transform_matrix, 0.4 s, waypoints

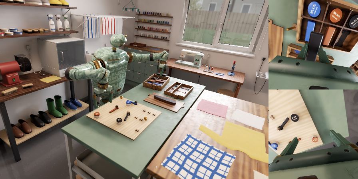R 433 -527 174, 1 0 -100, -21 -98 0, 110. L 454 349 154, 1 0 -100, -14 99 0, 35. Base. Camera 1129 -1267 757, -48 77 -42, 83 55 7
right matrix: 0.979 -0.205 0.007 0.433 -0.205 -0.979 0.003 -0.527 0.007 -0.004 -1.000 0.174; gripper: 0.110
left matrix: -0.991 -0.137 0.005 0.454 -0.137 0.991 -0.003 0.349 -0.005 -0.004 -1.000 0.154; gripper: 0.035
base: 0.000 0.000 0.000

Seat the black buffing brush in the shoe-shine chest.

right matrix: 0.979 -0.205 0.007 0.432 -0.205 -0.979 0.002 -0.527 0.007 -0.004 -1.000 0.174
left matrix: -0.990 -0.139 0.005 0.414 -0.139 0.990 -0.003 0.487 -0.005 -0.004 -1.000 0.111; gripper: 0.025
